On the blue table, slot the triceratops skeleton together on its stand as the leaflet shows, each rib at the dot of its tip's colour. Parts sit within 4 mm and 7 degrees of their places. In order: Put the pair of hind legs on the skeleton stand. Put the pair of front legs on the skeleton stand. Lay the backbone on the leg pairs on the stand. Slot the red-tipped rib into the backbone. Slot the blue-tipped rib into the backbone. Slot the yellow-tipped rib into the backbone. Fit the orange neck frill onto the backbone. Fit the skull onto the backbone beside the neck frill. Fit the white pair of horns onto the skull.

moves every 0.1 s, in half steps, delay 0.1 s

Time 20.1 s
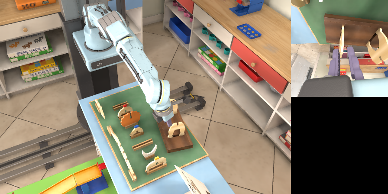C546 R524718418525597506444510582016e469650483

R463508488487468506500e475496494
R461508487487468506500
R464508486487468506500
R464506486487466506500
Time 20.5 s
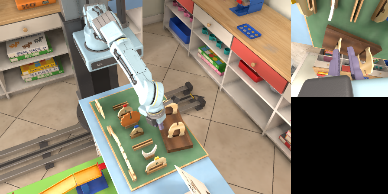C546 R515720415520598502425514564016e464649481

R461506487487466506500
R461508487488468507500
R461508487488466507500
R464508486487466506500
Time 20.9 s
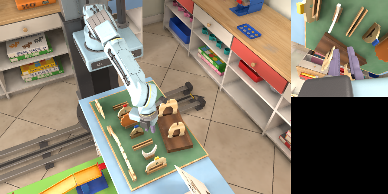C546 R507722412515599497411515542016e460647481

R462506485487468506500
R464508486487468506500
R464508486487466506500
R463506488487466506500
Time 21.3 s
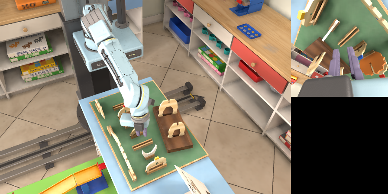C546 R499724409513599491402514517016e455646481

R461506487487468506500
R464508486487468506500
R464508486487468506500
R464508486487466506500
